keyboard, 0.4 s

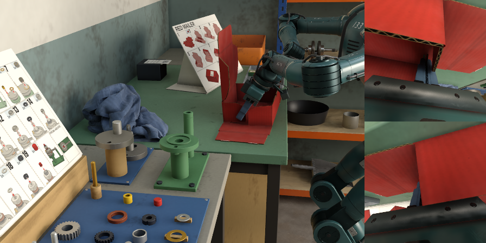R 269 498 1615, -57 81 16, -29 -1 -96, 10. L 178 491 1384, -46 87 16, -32 0 -95, 2. Base. Camera 523, -1 34 94, 100 3 0

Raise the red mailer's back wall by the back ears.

R> a3 s6 x9 L> x2
